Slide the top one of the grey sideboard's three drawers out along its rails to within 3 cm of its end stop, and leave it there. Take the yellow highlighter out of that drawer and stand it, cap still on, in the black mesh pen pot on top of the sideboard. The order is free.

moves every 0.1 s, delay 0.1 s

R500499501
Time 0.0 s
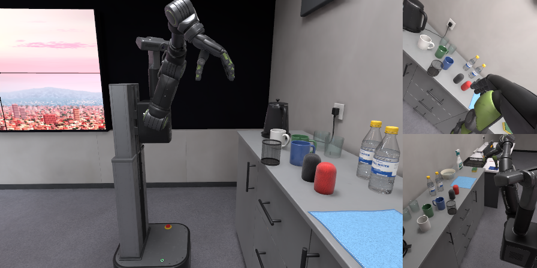C514 R511498438500600500600500503083t516498613i525600610m507602614r489602610l471598591e470488499

R502506502t500506500i500495502m500494500r500494501l501496502
R506515503500500499500t500512500i500490503m500488500r500489501l501492504
R511528504500500498500i500490503m500488500r500489501
R515539505500500497500t500510500i500490502m500488500r500488500l500493503
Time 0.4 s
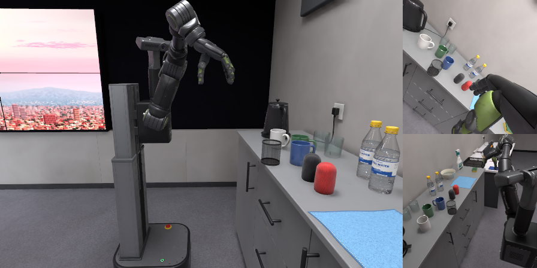C514 R513504439501600500600499503068t516507614i525592612m506592614r489592611l472591594e472488503

R518548505500500496500t500511500i500489502m500488500r500488500l500492503
R520553506500500495500t500511500i500490501m500488500r500488500l500492503
R520555506500500495500t500509500i500491501m500488500r500488500l501493502
R520554506499500496500t500509500i500491500m500493500r500495500l501492502
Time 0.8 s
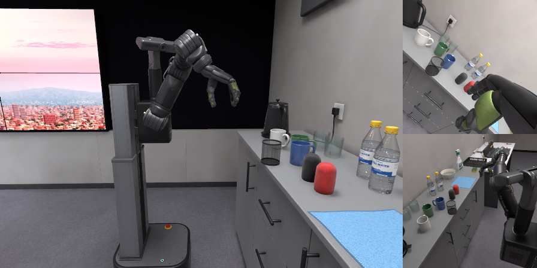C514 R521525440508600501600492503044t516519614i525580614m506578614r489578611l472582597e477491510

R521555506500500496500t500510500i500491500m500495500r500495500l501491502
R521555506500500496500t500504499i500499500r500497500
R520555505500500496500t502518495i499493500m500493499r500497500
R520554505500499496500t500502500i500499500m500498500e510507494
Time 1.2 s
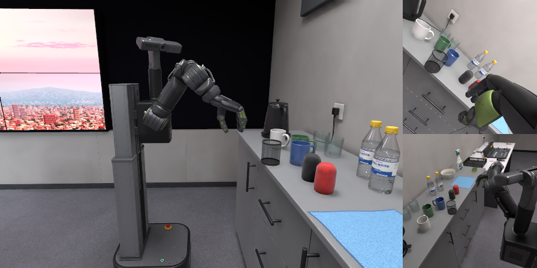C514 R529547442513599501599487504028t517528613i525574614m506572614r489573611l473574599e483494511

R520555506500500495500t500500501i500497500
R520554506500500495500t501509497i500494499m500497499
R520555506499500495500t500498501i500501500m500501500
R521555506499500495500m500501500
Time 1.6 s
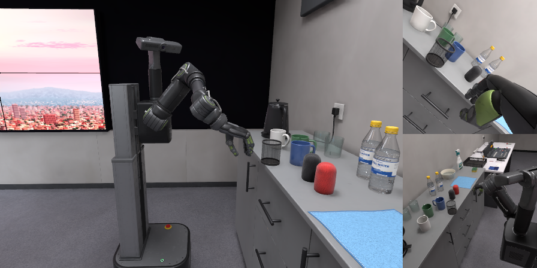C514 R538569444519598501598481504016t517536611i525568613m506569614r489572611l473573599e488498507

R520553505500500496500t499493502
R518549505500500496500
R515541504500500496500
R512531504
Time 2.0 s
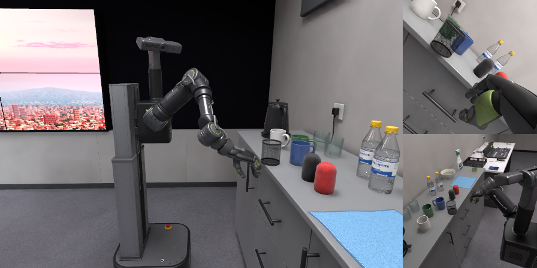C514 R545589446524597501597476504026t516529613i525571614m506571614r489572611l473573599e494505499

R507518502500500498500
R503507502
hold
hold
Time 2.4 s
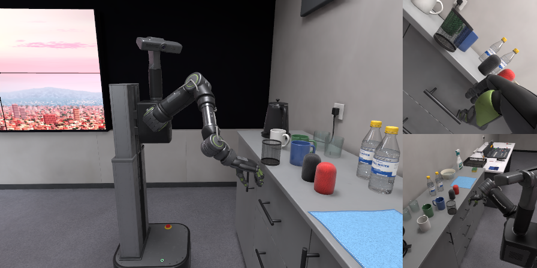C514 R547595447526597501597474504026t516529613i525571614m506571614r489572611l473573599e495508497

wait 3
R499498501
hold
R499498501
hold
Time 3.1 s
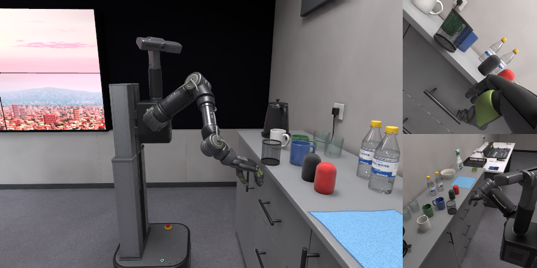C514 R547594447526597501597474504026t516529613i525571614m506571614r489572611l473573599e495507497

hold
R501500501
R504507503
R509516505
R515529508
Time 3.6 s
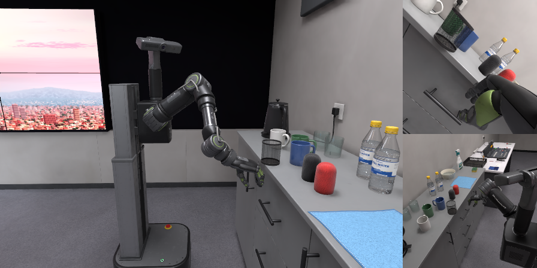C514 R549597447526597501597474504026t516529613i525571614m506571614r489572611l473573599e496509497

R520537510
R523543512
R523543512
R519538510499501500500
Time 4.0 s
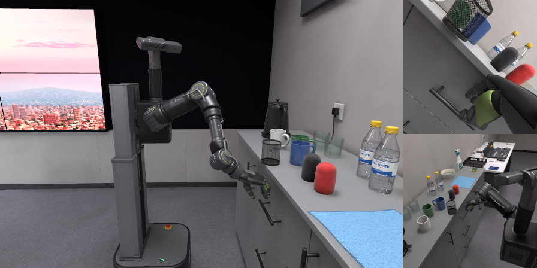C514 R557613451525597502597475504026t516529613i525571614m506571614r489572611l473573599e502520494

R515532507
R510525505
R507520503t500503500m500498500r500497500l500498500
R505518502t500506500i500498500m500496500r500495500l500496500
